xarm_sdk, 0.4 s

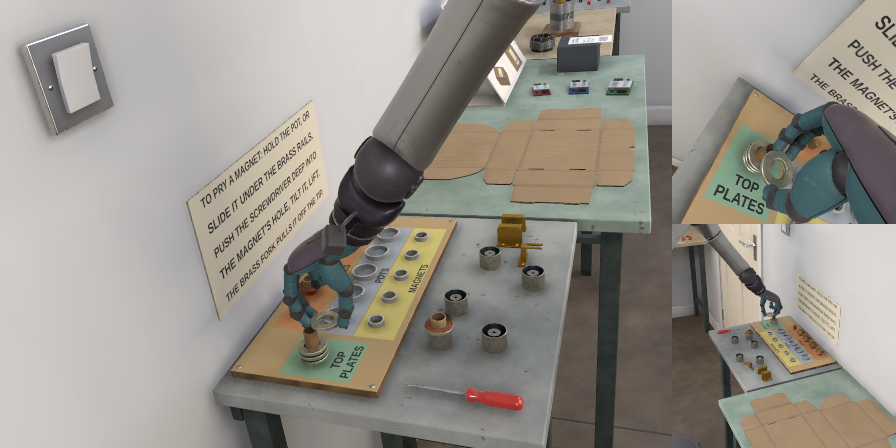R 644 166 64, -1 -1 -100, 100 2 -1, 33, tips 15 22 124, 24 70 125, 6 70 125, -10 43 56, -22 42 51. Base. Camera 242 772 554, 46 -77 -44, -88 -44 -15
arm.set_servo_cartesian([644.2, 166.2, 64.3, -179.2, 0.5, 91.4])
arm.set_gripper_position(294)
arm.move_thumb(14.9, 22.0, 124.2)
arm.move_index(23.6, 70.5, 125.3)
arm.move_middle(6.1, 70.0, 125.4)
arm.move_ring(-10.1, 42.5, 55.9)
arm.move_little(-22.1, 41.7, 51.2)
base.move(0.0, 0.0, 0.0)

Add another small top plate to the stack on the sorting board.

arm.set_servo_cartesian([666.5, 175.7, 64.1, -179.6, 0.1, 95.5])
arm.set_gripper_position(163)
arm.move_thumb(15.7, 31.0, 123.0)
arm.move_index(23.1, 65.9, 124.4)
arm.move_middle(6.1, 66.2, 124.3)
arm.move_ring(-10.2, 42.8, 55.6)
arm.move_little(-21.5, 42.0, 51.7)
base.move(0.0, -0.1, 0.0)
